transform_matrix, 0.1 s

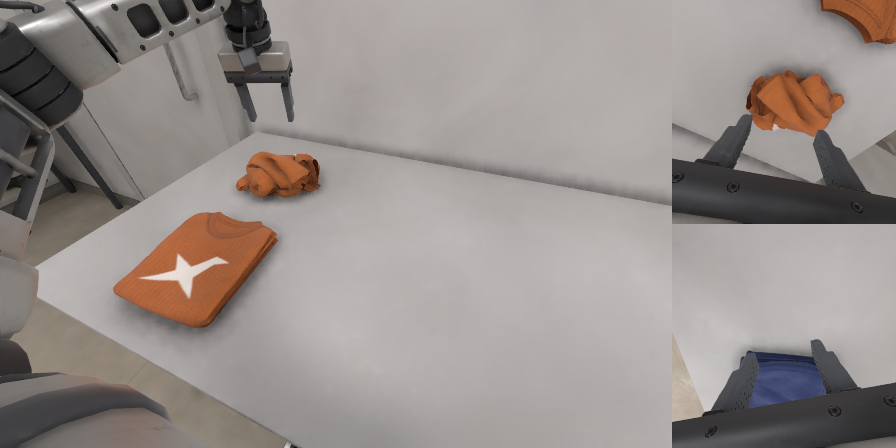R 451 -372 1042, 0 0 -100, 99 14 0, 59. L 561 353 1021, 24 6 -97, -32 95 -2, 69. Base. Head 22 42. Camera 117 31 1196, 69 28 -67, 37 -93 0
right matrix: -0.136 0.991 0.000 0.451 0.991 0.136 0.001 -0.372 0.001 0.000 -1.000 1.042; gripper: 0.059
left matrix: -0.919 -0.315 0.235 0.561 -0.310 0.949 0.058 0.353 -0.241 -0.020 -0.970 1.021; gripper: 0.069
base: 0.000 0.000 0.000
head: 0.382 0.735

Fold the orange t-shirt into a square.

right matrix: -0.136 0.991 0.000 0.451 0.991 0.136 0.001 -0.372 0.001 0.001 -1.000 1.042
left matrix: -0.914 -0.332 0.234 0.562 -0.326 0.943 0.062 0.352 -0.241 -0.020 -0.970 1.021
head: 0.379 0.737
